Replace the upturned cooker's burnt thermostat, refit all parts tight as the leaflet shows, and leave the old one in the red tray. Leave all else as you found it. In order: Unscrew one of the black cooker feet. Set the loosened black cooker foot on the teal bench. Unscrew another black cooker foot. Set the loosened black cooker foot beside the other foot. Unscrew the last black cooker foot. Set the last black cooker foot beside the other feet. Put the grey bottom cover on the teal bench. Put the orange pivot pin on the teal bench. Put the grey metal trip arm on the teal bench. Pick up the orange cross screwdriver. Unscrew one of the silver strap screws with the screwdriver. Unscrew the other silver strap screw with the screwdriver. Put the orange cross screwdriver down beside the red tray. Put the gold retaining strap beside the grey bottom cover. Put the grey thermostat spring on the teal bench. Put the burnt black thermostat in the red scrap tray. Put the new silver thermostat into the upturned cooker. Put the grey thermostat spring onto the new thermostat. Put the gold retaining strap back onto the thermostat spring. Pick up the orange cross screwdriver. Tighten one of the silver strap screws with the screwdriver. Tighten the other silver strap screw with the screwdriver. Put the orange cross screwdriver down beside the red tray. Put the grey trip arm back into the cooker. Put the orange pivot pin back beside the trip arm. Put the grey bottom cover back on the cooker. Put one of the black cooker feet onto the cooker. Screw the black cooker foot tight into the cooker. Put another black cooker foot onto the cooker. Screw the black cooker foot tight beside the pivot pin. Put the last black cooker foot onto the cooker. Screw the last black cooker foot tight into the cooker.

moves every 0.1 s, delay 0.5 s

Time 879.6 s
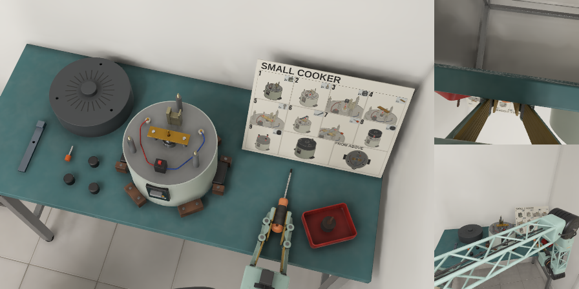C564 R545847357526507596403500526033e489728272

R500491500
R500481500
R500475500
R500475500
R499464501
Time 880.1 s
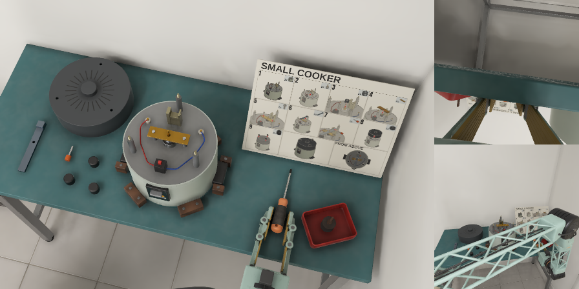C564 R545847357526507596403500526045e489728272

R496453501501499499493
R492446503
R489446504500498499500
R484446506
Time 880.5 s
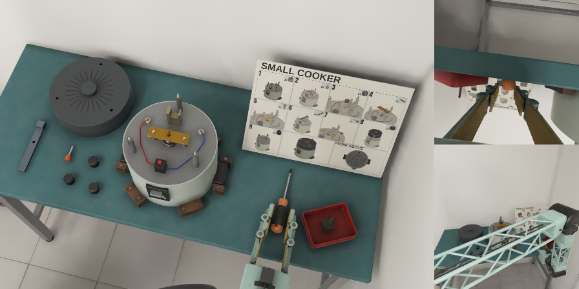C564 R545839357526507596404500526045e488722272

R479448507
R473452509501497500500
R469454511501496501500
R465459513501495502500
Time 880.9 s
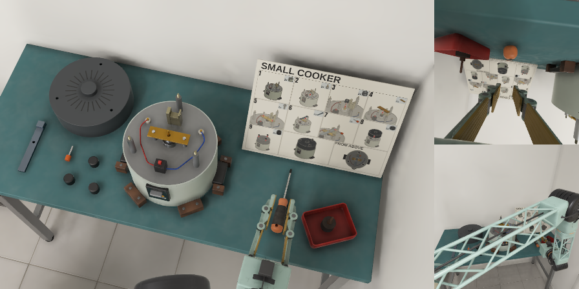C564 R542819358527507596404501527038e485704272

R460462514500494501500
R457467514496489498500
R454471515491484494500
R452476516487479490500
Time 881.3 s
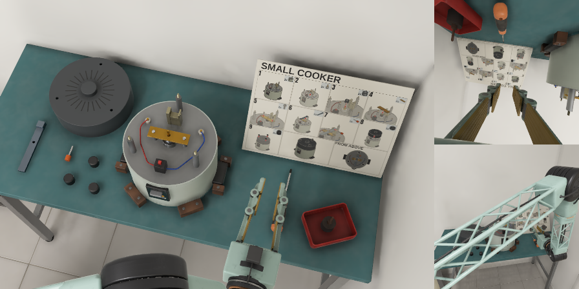C564 R533798361526507596403501526038e477682274

R450479517485477488500
R449482516483476486500
R448485517483476485500
R449487516483476484500
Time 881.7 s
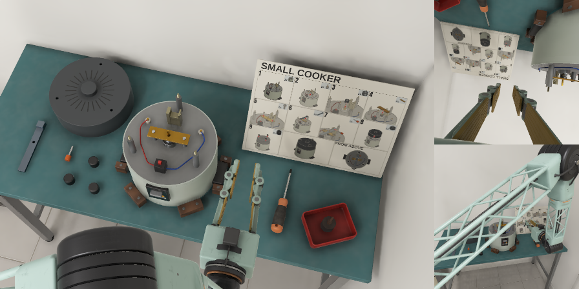C564 R515783367517512598401503517038e467663277

R450490516483476483500
R450491516484476482500
R450494516484476482500
R451495516485475482500
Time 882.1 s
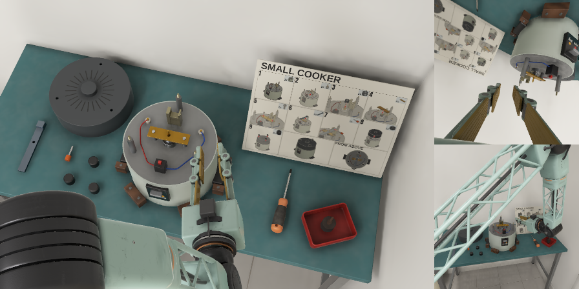C564 R494774374493532594404522485038e453643281

R453496516486476481500
R454498515487476481500
R453498515488475481500
R453499515489475481500
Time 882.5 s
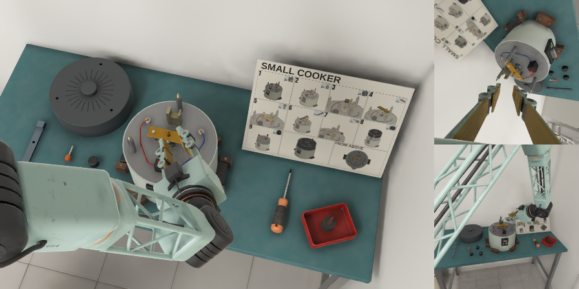C564 R473770380476556579422538450038e435626290

R453500515491476481500
R454501515492475481500
R455502514492475482500
R455503514493475482500
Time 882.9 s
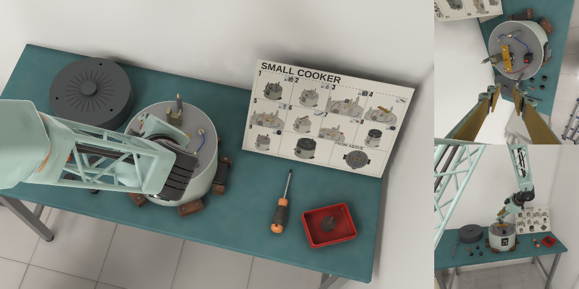C564 R453769387471576558456543421038e415614300

R454505514495474483500
R455506515496473483500
R455509515496473484500
R455510515497473485500
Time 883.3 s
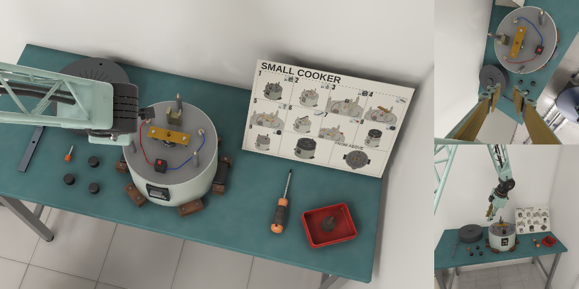C564 R433769393477590538500539408038e395606308

R455512514498473485500
R455515514499473486500
R455518514499472488500
R457523514499472489500
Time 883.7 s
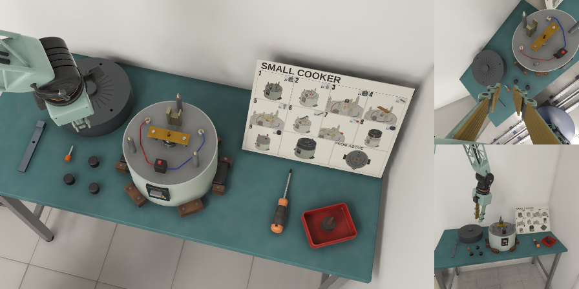C564 R414772399490596525544527414038e378601315

R458527514500474491500
R458533513498481496500
R461537512496489501500
R465542511495493503500
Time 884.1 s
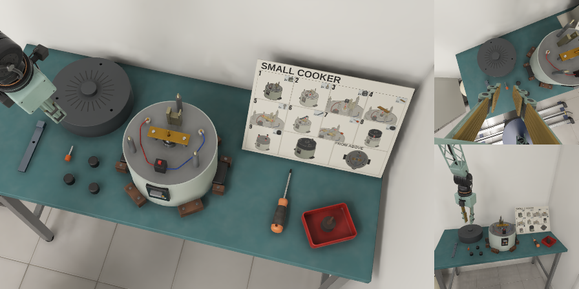C564 R395778405503598520578510439038e363600323

R470545509495495503500
R476550507494496503500
R480552505494497503500
R486554504494498503500
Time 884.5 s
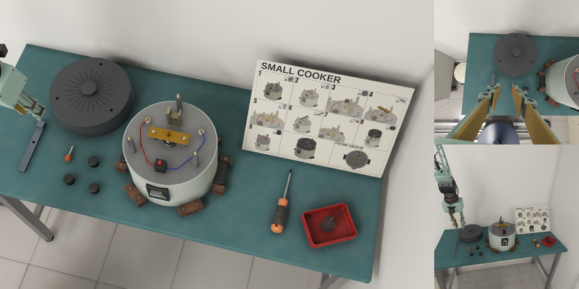C564 R377790411507598519595499468038e354605335

R490553502495499503500
R495547502496499502500
R498536500497499501500
R499519500499500501500
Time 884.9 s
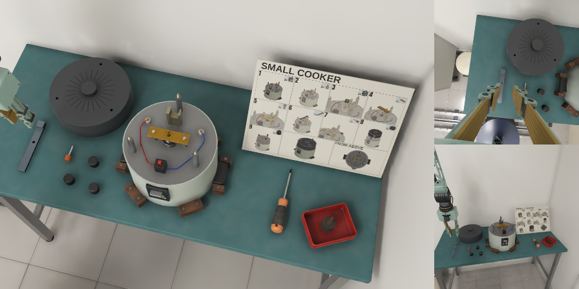C564 R365810415504599510597499475038e351617354

R500506500
hold
hold
hold
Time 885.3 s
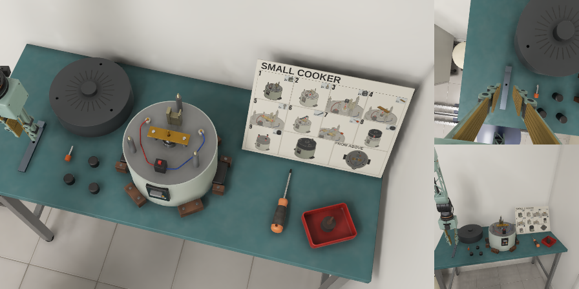C564 R361831416501600501598499478038e352635372

hold
hold
R499504500
R499510501
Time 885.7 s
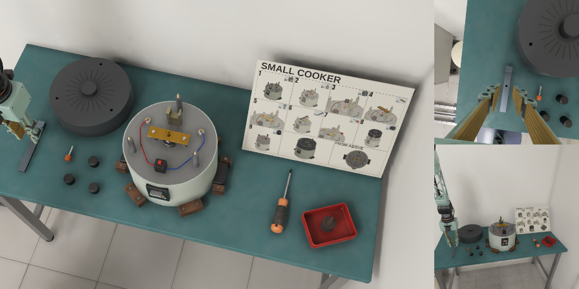C564 R361834416500600501597500478038e352639375

R500520501
R500527501
R500523500
R500514500
hold
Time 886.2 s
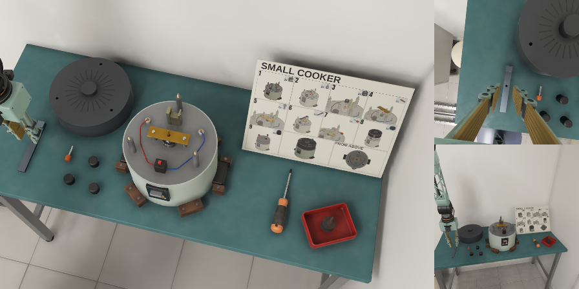C564 R361834416500600501597500478038e352639375

R500502501
R500500500
R500500500500500500462
hold
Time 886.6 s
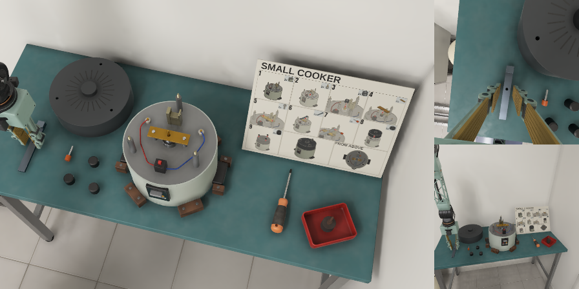C564 R361844417500600501597500478038e354647381

hold
hold
hold
hold
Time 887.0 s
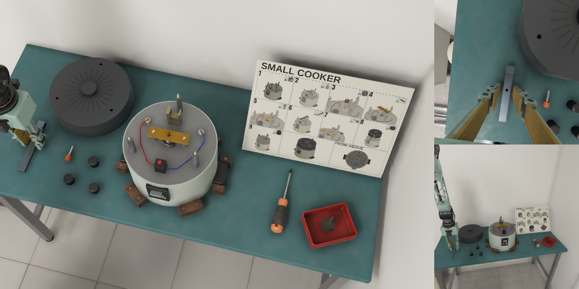C564 R361845417500600501597500478038e354648382

hold
hold
R501480500
R502460499
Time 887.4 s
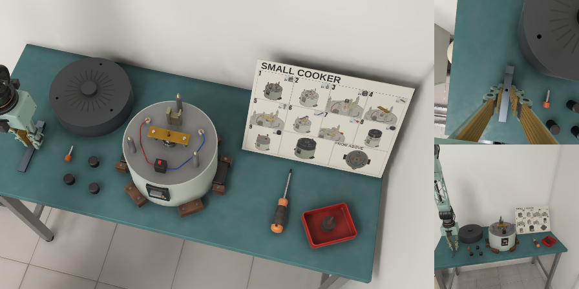C564 R361845417500600501597500478021e354648382

R505446498
R508447498
R513447497
R518447497
R523450497
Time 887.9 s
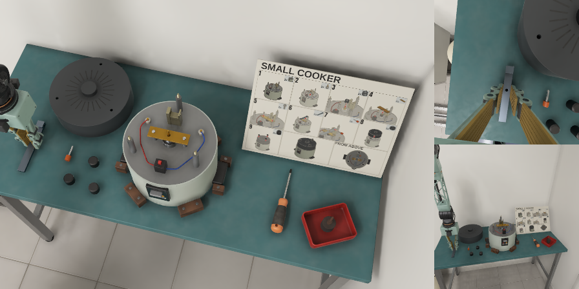C564 R361843417500600501597500478021e353646380

R527452495
R533455495
R538459494
R542464493
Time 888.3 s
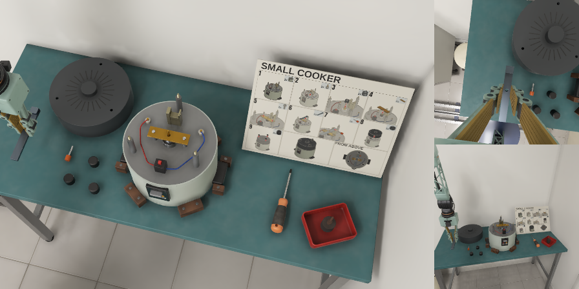C564 R364820416501600502597500478021e353628365

R545468493
R549472493
R550476492
R552480491
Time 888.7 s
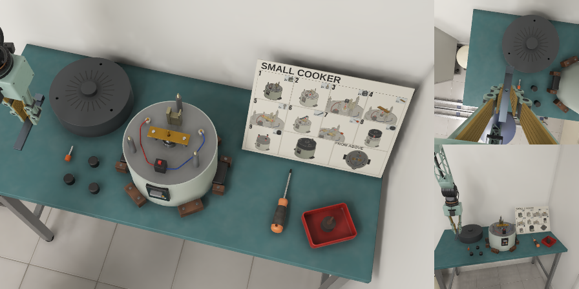C564 R375799414500600502597501478021e357616350

R553483491
R555486491
R555489492
R556492492
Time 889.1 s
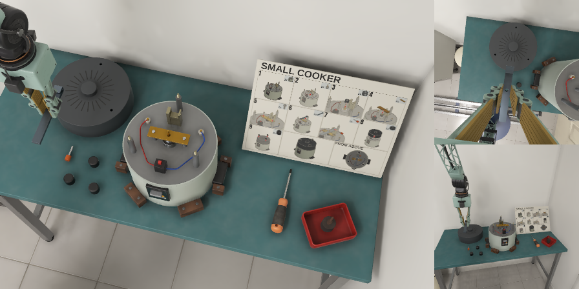C564 R394785411499600502597501478021e365610339

R556494491499500498500
R556496491
R556497491
R556499491
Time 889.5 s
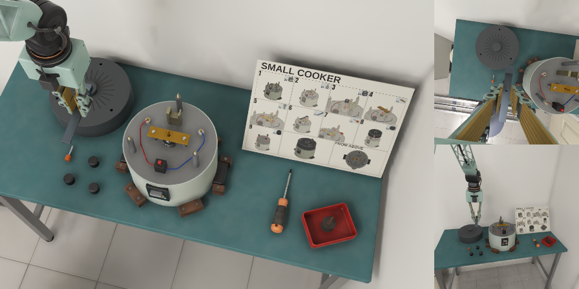C564 R416777407499600502597502478021e375609333

R556504491
R551512492499500498500
R542521493
R525528496
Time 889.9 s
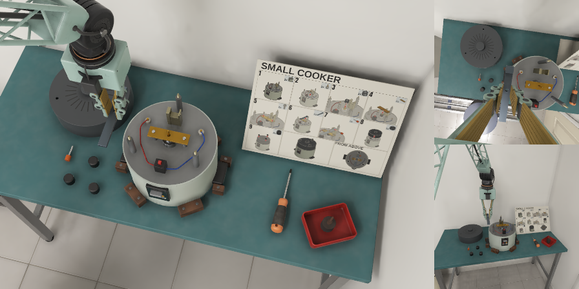C564 R439774403499600501597502478021e386613331

R510529498
R501519500
hold
R499500500
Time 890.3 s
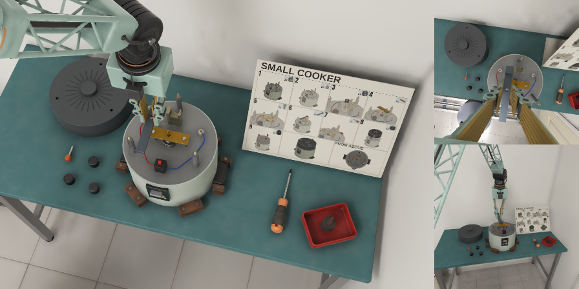C564 R462775399498600500598502478021e400619330

hold
hold
hold
hold
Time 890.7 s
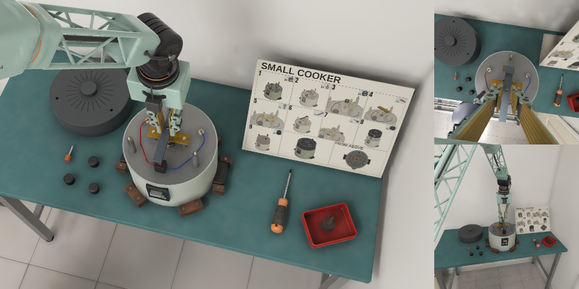C564 R469786399500600500598500478021e406625333

R500502500
R500505499500499500500
R500506499
R500505500
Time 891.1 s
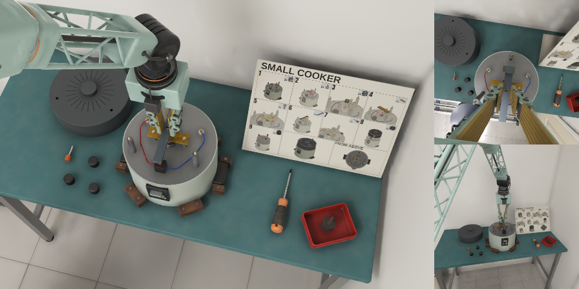C564 R469786399500600500598500478021e406625334

R500503500500502500500
R500504500500503500500
R500505500499502500500
R500505501
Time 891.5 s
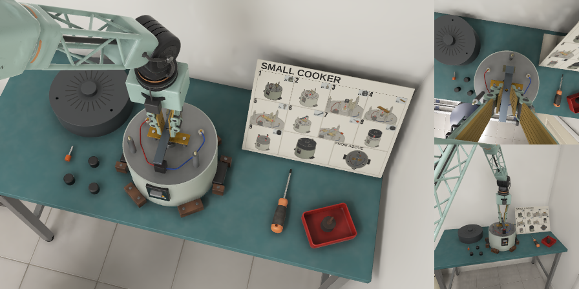C564 R469787398500600500598500479021e406625334

R500508500500499500500
R500512500
R500509500
hold
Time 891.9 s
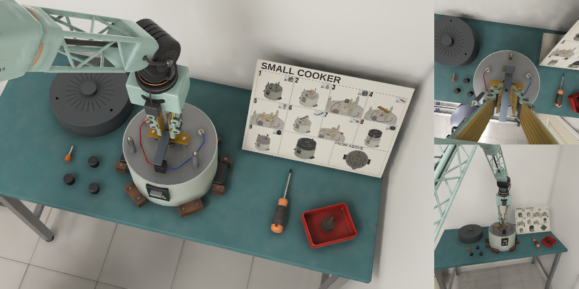C564 R469788398500600500597500476021e406626334

hold
R500502500500500500514
hold
hold
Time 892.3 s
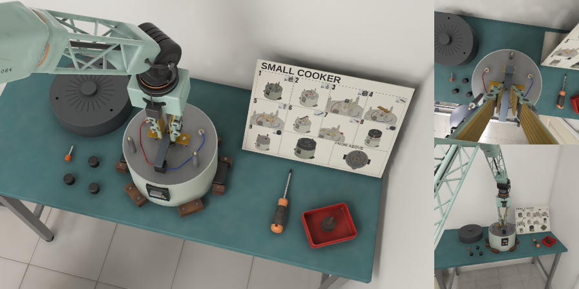C564 R469792398500600500597500477021e408628335

hold
hold
hold
hold
hold
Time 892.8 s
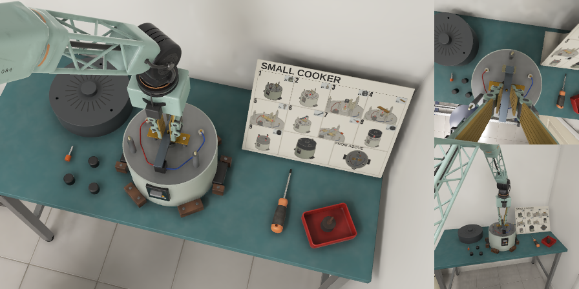C564 R468792398500600500597500477025e408628336

R500490500
R500479500
R500470500
R498468500500502500500
R487466501500511500500
R473466500500522500495
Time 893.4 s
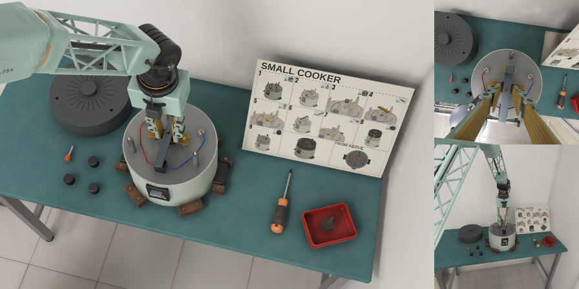C564 R469793398500600500597500477035e408628336

R462476502499531500500
R456486501499535501500
R454495502500536502500
R454497501500535502500
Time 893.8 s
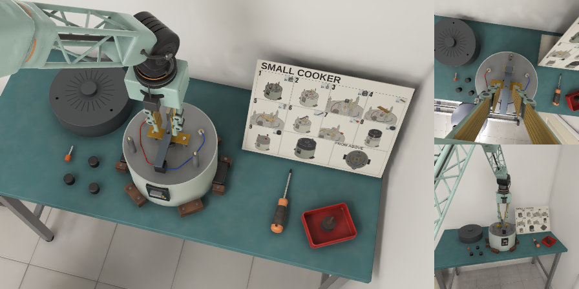C564 R468782398501600500597499476035e404623332

R454501501500535502500
R453504502500535502500
R454506501500535502500
R455509502500534502500
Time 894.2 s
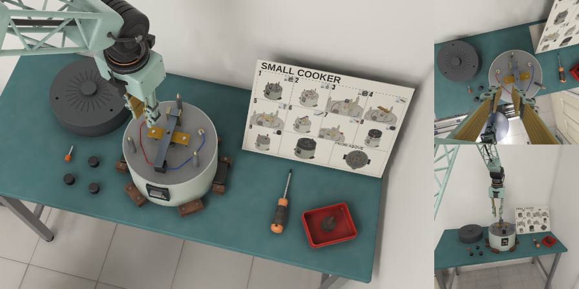C564 R454771399502600500579499439030e392614328

R456514502500534502500
R458518502500535502500
R459521501500535502500
R462526501500535502500
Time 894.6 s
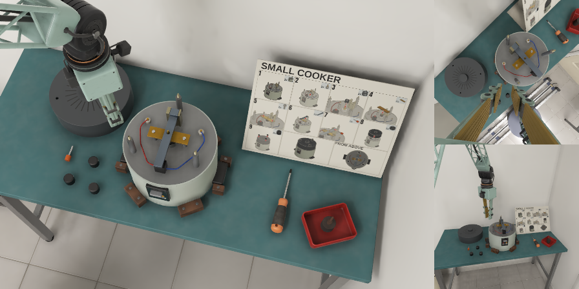C564 R434771400502600501537500407030e381608327

R465530501500534501500
R469535501501535501500
R471538501501536502500
R476542501501537502500
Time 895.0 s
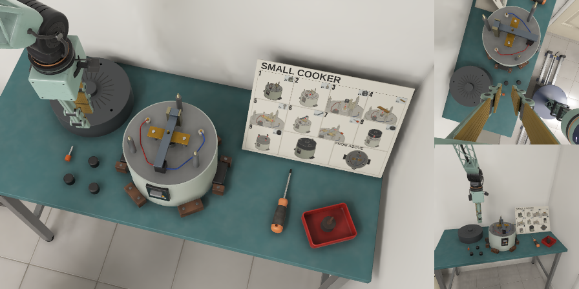C564 R415776400502600500486500401030e373607329

R481545501501538501500
R484547500501538501500
R487548500501538501500
R491550500501538501500
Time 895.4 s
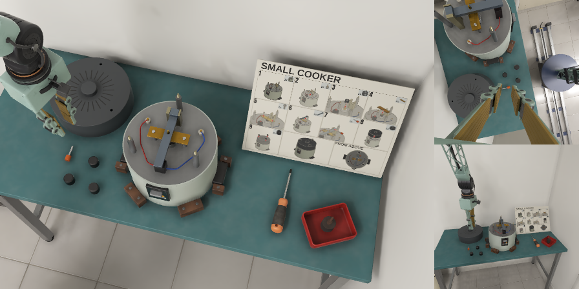C564 R400789401502600500439501421030e368610337

R493550500501538500500
R496545500501528500500
R498537500501516500500
R500522500
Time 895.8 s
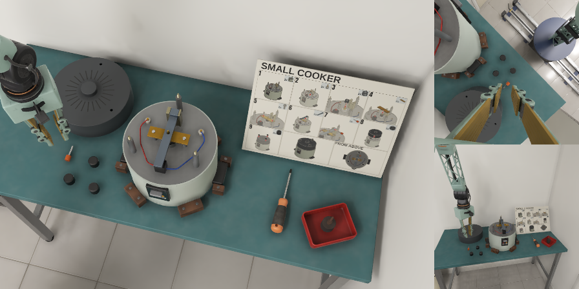C564 R391808401501600499406500466030e369619350

R500508500501502500500
hold
hold
hold
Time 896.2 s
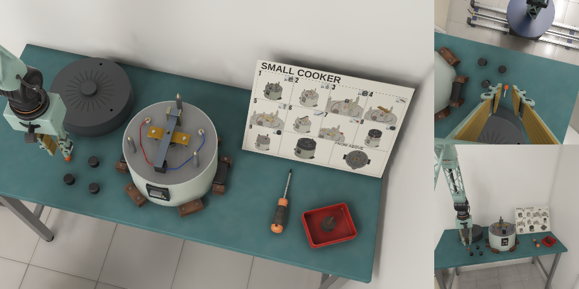C564 R388829401500600499401500517030e373633364

hold
hold
R500504500500499500500
R500509499
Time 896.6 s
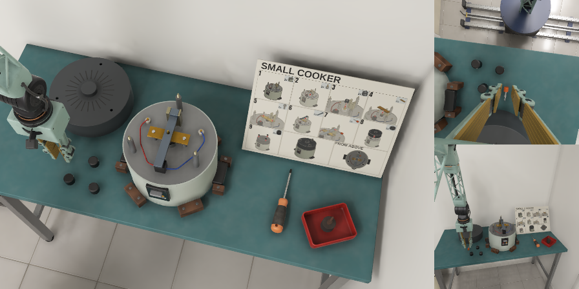C564 R388834401500600500403500524030e374637367

R500520500
R500527500
R500524500
R499514499
hold
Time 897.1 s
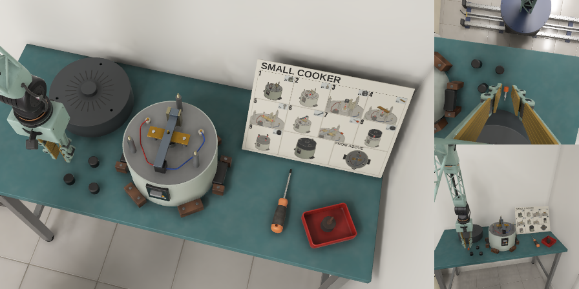C564 R388835401500600500403500523030e375638368

R500502500
hold
R500500500500500500470
hold
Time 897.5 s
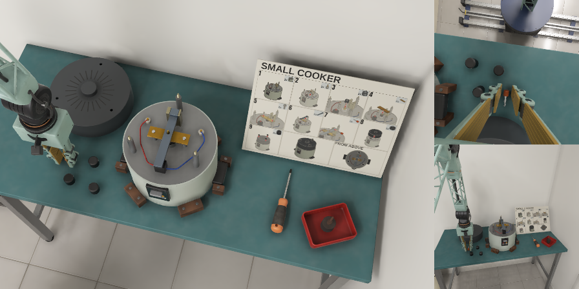C564 R388844401500600499403500522030e377645373

hold
hold
hold
hold
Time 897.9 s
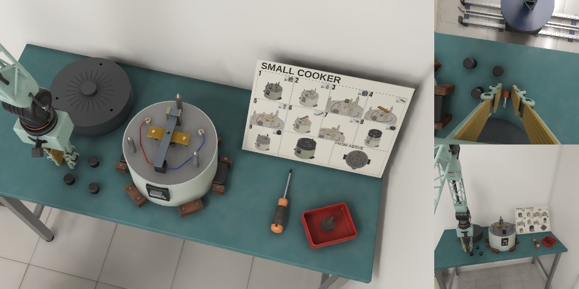C564 R388845401500600500403500522030e377646374

hold
hold
R501481500
R502461500
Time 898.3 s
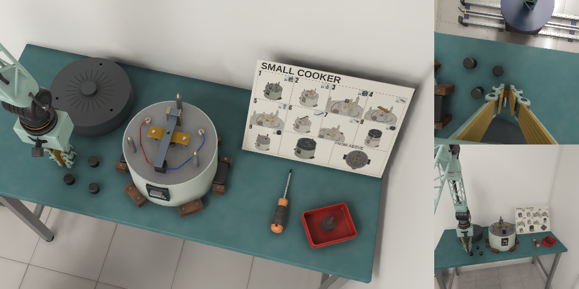C564 R388845401500600500403500522014e377646374

R504446500
R506446501
R509446500
R513446501
R519447502
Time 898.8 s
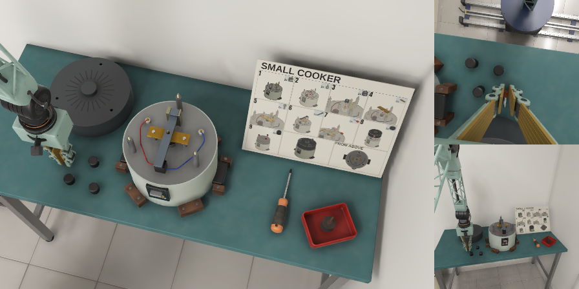C564 R388840401500600500403500522014e376644373

R523448502
R528452502
R532455503499499500500
R537459503499494500500
